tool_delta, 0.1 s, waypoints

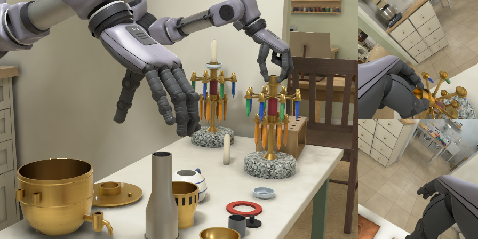R -34 174 772, 0 100 0, 88 0 -47, 96, tips 15 -12 123, 26 105 124, 5 106 125, -16 106 122, -40 102 103. L 270 227 1566, 0 100 1, -94 -1 34, 20, tips 19 -29 124, 22 -64 125, 5 -64 125, -12 -42 57, -28 -40 51. Base. Camera 506, 0 22 98, 100 -1 0

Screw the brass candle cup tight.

R500500500500500500500 L499499500500500469485t496482494i499507498m500508497r500500500l500499499 B500500500
